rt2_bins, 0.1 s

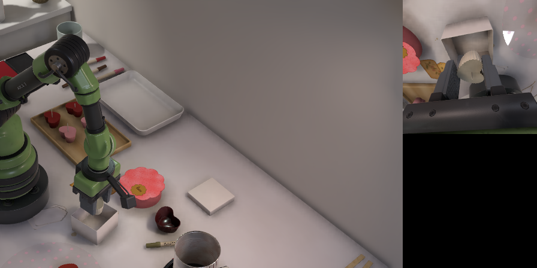R 99 -203 92, -3 10 -99, -97 -24 0, 36. Camera -448 -1016 1157, 55 52 -66, 73 -67 8

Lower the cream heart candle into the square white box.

0 127 128 121 128 128 128 165
